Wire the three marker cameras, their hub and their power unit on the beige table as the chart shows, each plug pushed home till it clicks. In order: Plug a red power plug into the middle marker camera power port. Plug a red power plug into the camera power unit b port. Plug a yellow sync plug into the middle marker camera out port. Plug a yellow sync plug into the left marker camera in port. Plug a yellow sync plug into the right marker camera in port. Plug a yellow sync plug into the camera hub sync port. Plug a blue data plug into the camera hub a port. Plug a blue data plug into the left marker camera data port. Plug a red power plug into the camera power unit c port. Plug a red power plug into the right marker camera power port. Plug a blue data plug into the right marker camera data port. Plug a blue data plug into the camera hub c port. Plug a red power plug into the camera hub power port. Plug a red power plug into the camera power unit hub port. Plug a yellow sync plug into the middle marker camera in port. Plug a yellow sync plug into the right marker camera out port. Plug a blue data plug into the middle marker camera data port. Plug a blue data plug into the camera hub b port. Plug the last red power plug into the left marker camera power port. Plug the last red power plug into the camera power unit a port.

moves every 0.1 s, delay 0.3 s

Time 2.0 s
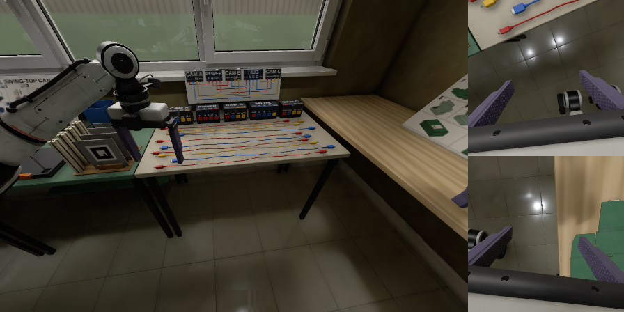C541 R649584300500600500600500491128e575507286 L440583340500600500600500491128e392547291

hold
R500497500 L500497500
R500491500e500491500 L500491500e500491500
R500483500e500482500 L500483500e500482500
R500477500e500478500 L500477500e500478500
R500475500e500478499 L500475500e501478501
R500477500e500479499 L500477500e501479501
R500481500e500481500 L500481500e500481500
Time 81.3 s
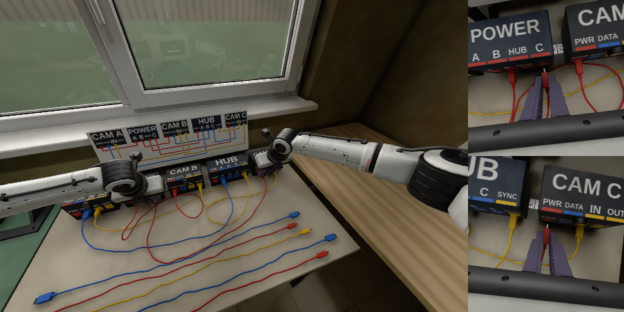C541 R529632369488592536595500531012e584549290 L423632336488592537595500531012e372554267

hold
R500500501 L499499501
R500500503 L499499503
R499500504 L499499504
R498500504 L499500504
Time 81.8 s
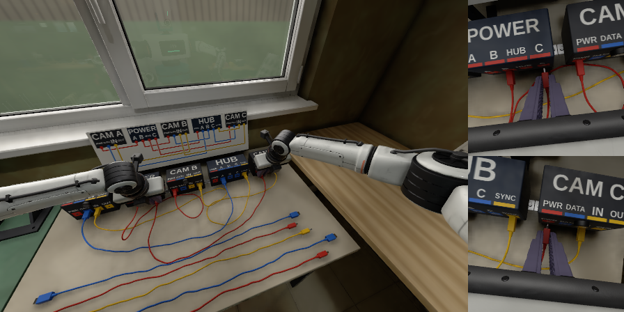C541 R529633370488592537595500531012e583550290 L423633336488592537595500531012e372555267

R499500504 L499500504
R499500505 L499499505
R498500506 L498499506
R498500506 L498499507
R498500507 L498499508
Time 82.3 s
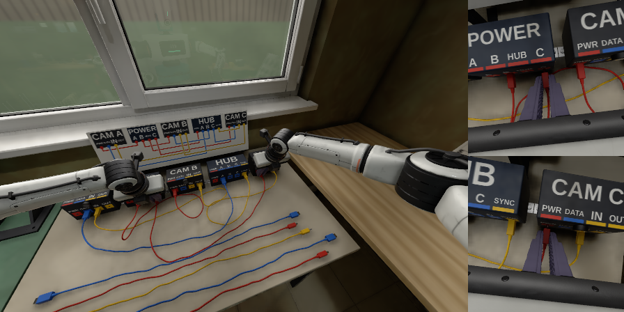C541 R528633372488592536595500531012e581551291 L422633338488592536595500531012e372555268

R497500509502500501500 L497499509
R497500510 L497500511
R497500510 L496500512
R498500507 L498499507
R499500505 L499499505
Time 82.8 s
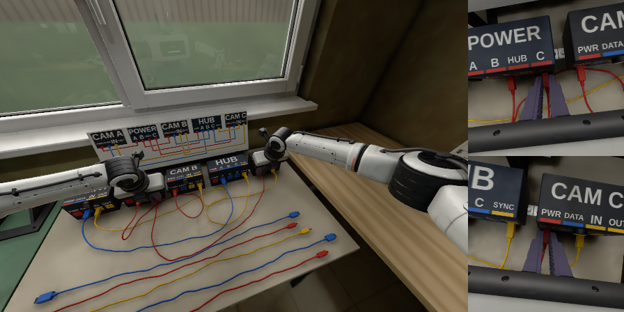C541 R527633374488593536595500531012e579551292 L422633340489593535595500531012e373555269

R500500502 L500499502
R500500500 L500499500
R500500499 L500499499
hold
R500500499
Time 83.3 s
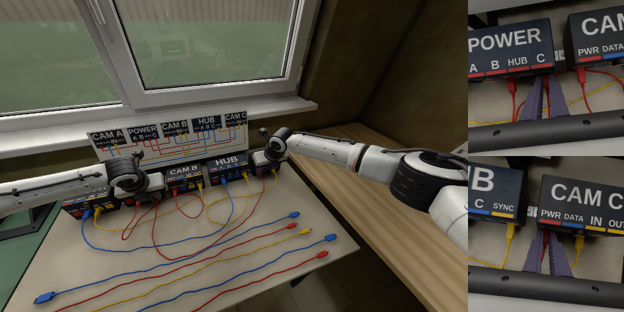C541 R528633374488592537595500531012e580551291 L422633339488592536595500531012e373555268

hold
hold
R501500499499500500514 L501499499500500500515
R501500499499500500511 L501499499500500500511
hold
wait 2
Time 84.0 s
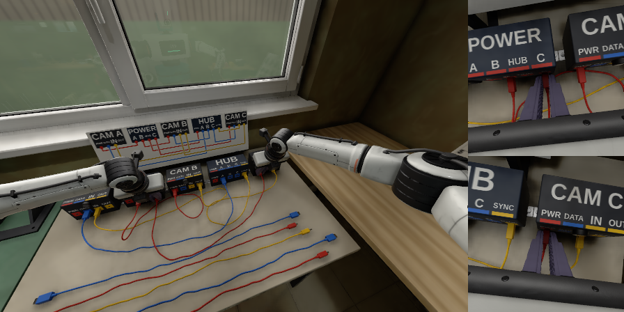C541 R528633374488592537595500531012e580551291 L422633339488592537595500531012e373555268

hold
hold
hold
R500495498 L500496498
R501486494 L501487494
R503480491500503500500 L499479489500497500500
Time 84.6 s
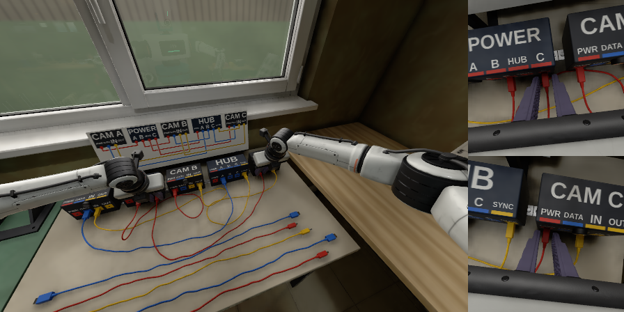C541 R528633373488592537595500531023e580551291 L422632339488592537595500531023e373555268

R505480488500511500500e511484498 L492476483500489501500
R506483485500517500500e508482499 L484479479500483501500e493489492
R507488482500518500500 L475487478500481500500
R508492480500518500500 L470493477500481500500
R509496478499519500500 L468498477499482500500
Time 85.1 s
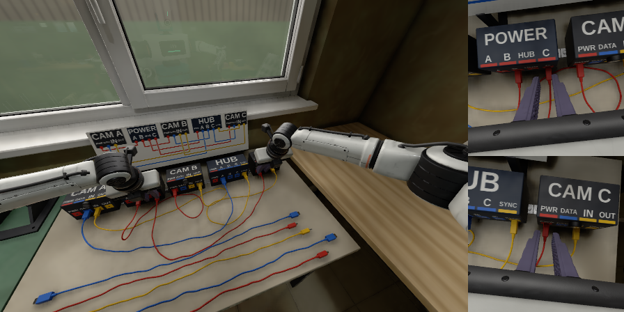C541 R529624369492592538598500520023e585543290 L420623333484592536591500541023e370550265

R509497478499519500500 L467499478499482500500
R509499478499519500500 L466501478500481500500
R509499478500519500500 L467501478500481500500
R509499478500518500500 L468501478499482500500
R509500478499518500500e501497500 L468501476499482500500
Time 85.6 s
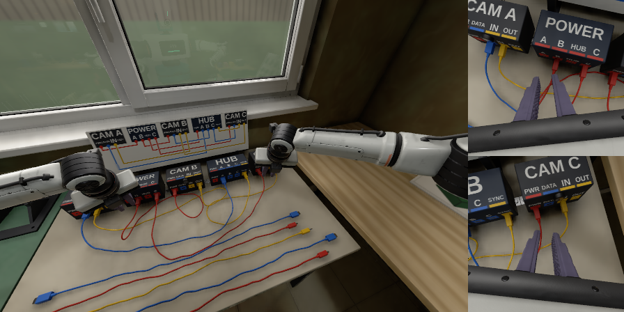C541 R533620359504592539599500488023e589541289 L405620322474592529574500568023e365547255

R509501478499519500500e500497500 L470502474500481501500
R509501477500518499500e500499500 L473502471500481501500
R509502477500518499500 L476501469500482500500
R509502478499519500500 L481500466500482500500
R510503478499519500500 L488500463499482500500
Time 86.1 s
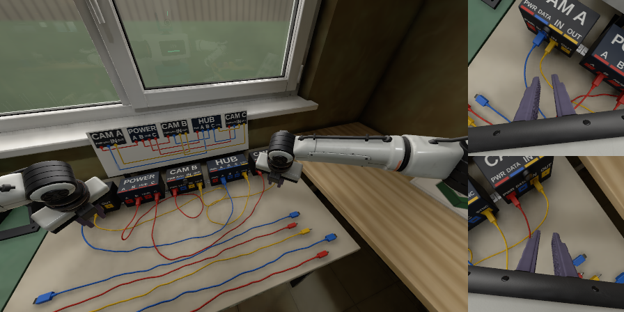C541 R539620345519592534587500451023e591540288 L386621307465592516542500591023e361542240

R510504479500518500500 L494501462499482500500
R510504479500518500500e500501500 L499501461500481500500
R511506479499519500500 L502502461500481500500
R511508481500519500500 L502506461499482500500
R511512484500518500500 L500512465499482500500
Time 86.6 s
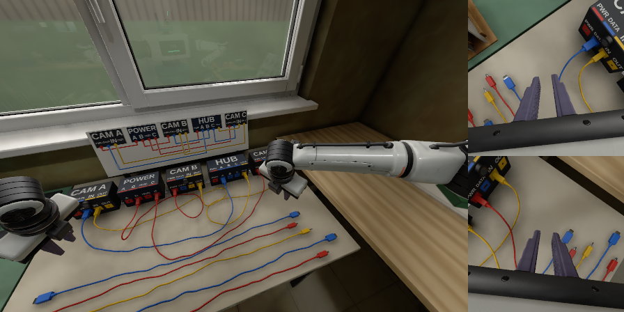C541 R544622333530592526565500424023e591541288 L378621287461592503508500600023e360536228

R511516491499518500500 L496520473500482500500
R509516496499515500500 L494520484500486500500
L496511493499493500500
hold
hold
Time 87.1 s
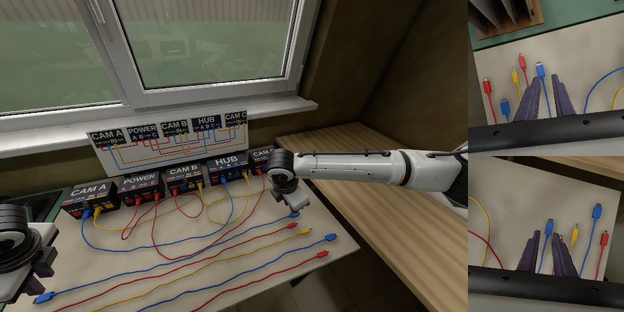C541 R550627325536592514537500407023e592545287 L378627270462592491476500597023e360533223

R500500500
hold
R501501500 L499501501
R504509501 L496509499
R507519503 L492518497
R508521503500501500500 L492520498
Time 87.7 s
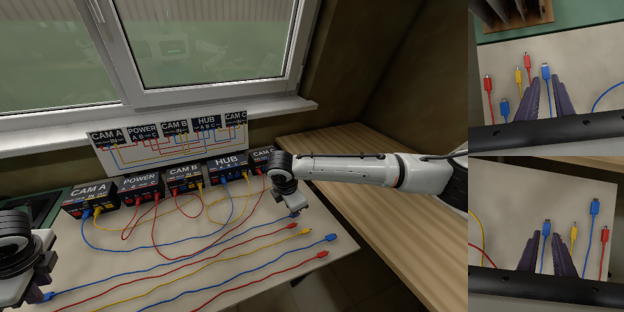C541 R551629325537592512531500405023e592547287 L377629268463592488470500595023e360534224

R506517502e501504499 L493517498
R504512502 L495512498
R503508501 L496508499
R502505500 L498504499
hold
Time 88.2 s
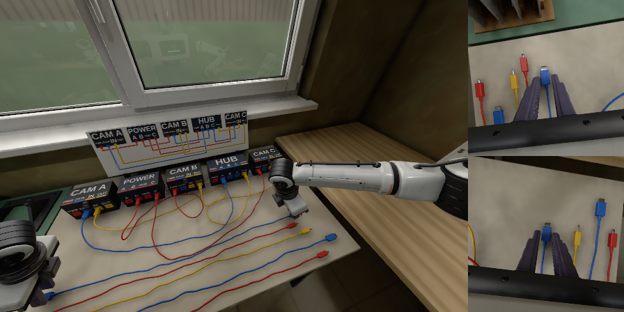C541 R554638326537592512530500405023e592550286 L373638267463592488470501595023e360535226

L500500500
hold
R500500500500500500477 L500500500500500500477
hold
hold
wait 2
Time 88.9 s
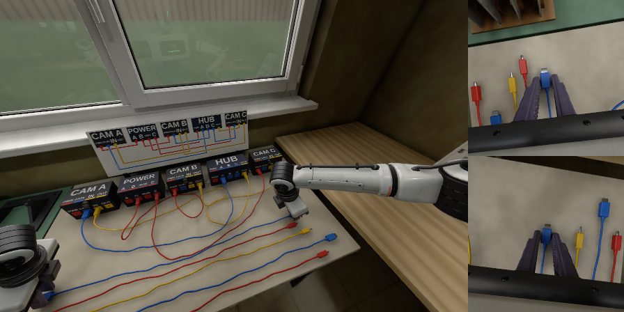C541 R555640326537592512531500405023e592551286 L373639267463592488470500595023e360535226

hold
R499498500500499500500 L501498501
R495489499500497500500 L507484505500503500500
R491479499500495500500 L513469511501506500500e500499491
R490477501500490500500 L513466524500509500500
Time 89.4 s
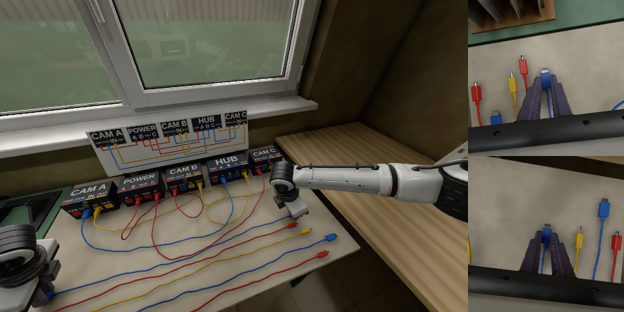C541 R555639326537592512531500405017e592551286 L373639267463592488470500595017e360535226

R491481504500486500500 L511471538499513500500
R492485508500484500500 L508482549499515500500
R492487512500483500500 L505491554500515501500
R492489514500483500500 L507496555501515501500
R492491516500484500500 L512498553501516500500
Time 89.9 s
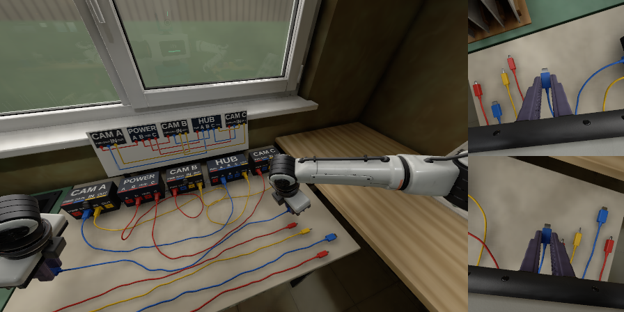C541 R550629328534592520550500414017e593545286 L379624283462592495490501599017e360538231

R493493517500484500500 L521499549501516500500
R494495518500483500500e501491500 L531500544501515500500
R495496519500483500500 L539499537501515500500e515512540
R494497519500484500500 L545499531501516500500e517510538
R495498519501484500500 L549499525500516500500e518509536
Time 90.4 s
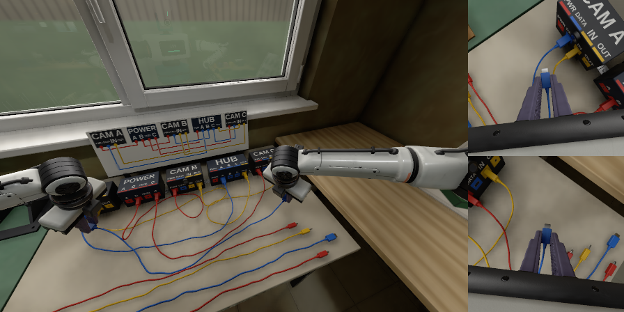C541 R546624336526592529575500434017e594541286 L389623311462592507519501598017e364547252

R495499520501483500500 L551500520500515499500
R496499520500483501500 L551499519501515499500
R495499519500484501500 L551499518500515500500
R495500519500483500500 L552500518500515500500
R495501519500483500500 L552500519500515500500e532505532
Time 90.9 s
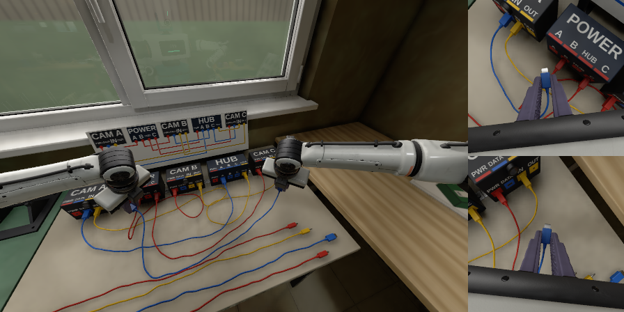C541 R543623346517592535591500458017e594540286 L412623324465592517544500590017e372551269

R495502519500484500500 L551499519501515499500e533502529
R496502519501484500500 L552499519501515499500e533502526
R496502519501483500500 L552500519500516499500
R496503519500483500500 L552499519500516500500
R495504519500483500500 L552499519501515499500
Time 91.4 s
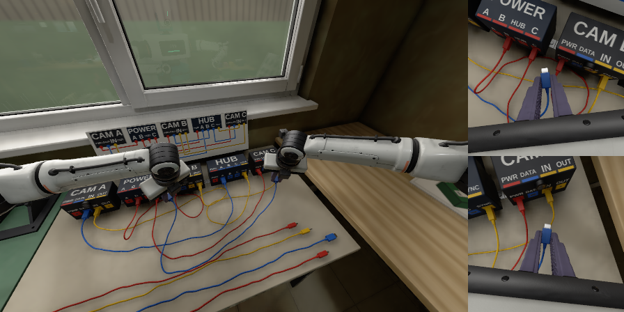C541 R541624357505592538599500489017e594541286 L441622334471592527568500573017e389555287

R495505518501483500500 L552499518501515499500
R496508517500485500500 L551499519500515500500e538498515
R496511517500487500500 L551499519500515500500e538496513
R496513515501492500500 L549499518500515499500e536497510
R496514511501497500500 L544499516501514499500e532498507
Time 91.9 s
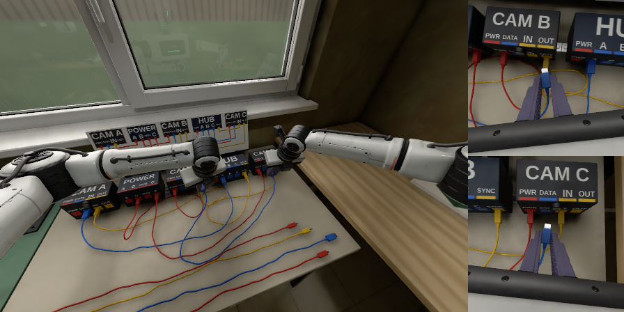C541 R538626367492592538598500521017e592544287 L470622345480592533586500550017e410557299

R498509506 L527500509501508499500
R499503502500500500500 L509500503
hold
hold
hold
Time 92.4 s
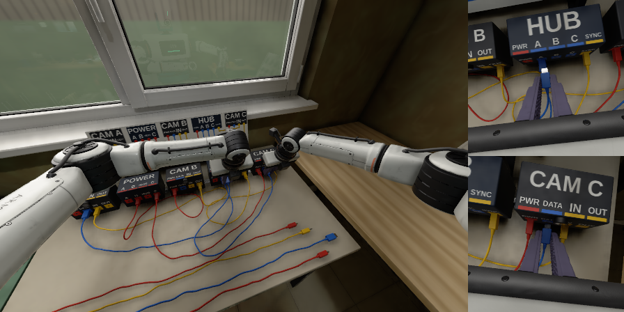C541 R537632373488592537595500531017e586549289 L491622352488592537595500531017e428555304

R501500500
hold
R501500500
hold
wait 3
R499499502
